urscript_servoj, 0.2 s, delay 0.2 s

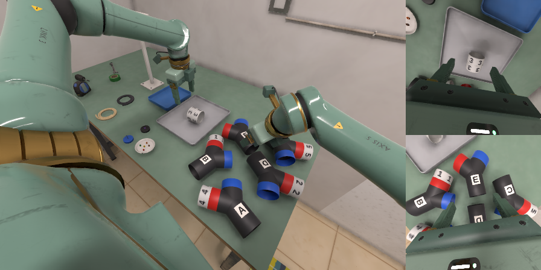R joints 90 -7 -84 77 -139 81 -11, 505 193 133, 28 41 -87, 94 -32 15, 86. L joints -29 115 18 89 131 -76 -47, 483 515 141, 7 2 -100, 97 24 8, 82. Torso joints 273. Camera 148 58 508, 47 50 -73, 73 -69 0
servoj([1.5662, -0.1249, -1.4731, 1.3451, -2.4248, 1.4099, -0.1893]) # right
rq_move(55) # right
servoj([-0.5006, 2.0141, 0.3208, 1.5546, 2.2860, -1.3218, -0.8152]) # left
rq_move(65) # left
set_torso([0.273])

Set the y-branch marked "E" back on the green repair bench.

halt
